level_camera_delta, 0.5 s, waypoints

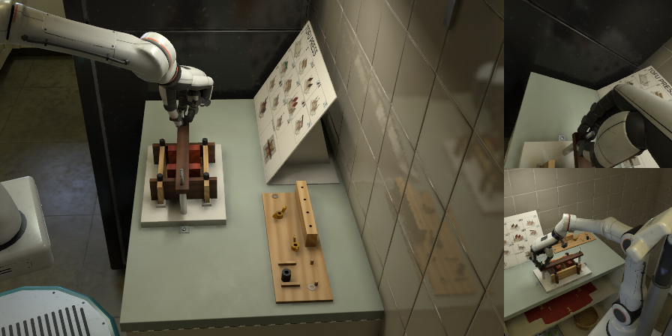R -152 820 1228, 1 100 7, 43 -6 90, 9, tips 22 50 176, 33 79 178, 8 82 177, -14 61 80, -31 59 72. Base. Camera 950, 2 62 78, 100 -3 0

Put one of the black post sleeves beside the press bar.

R500501501500500500503t500499500i500502500m500502500r500500500l501500500
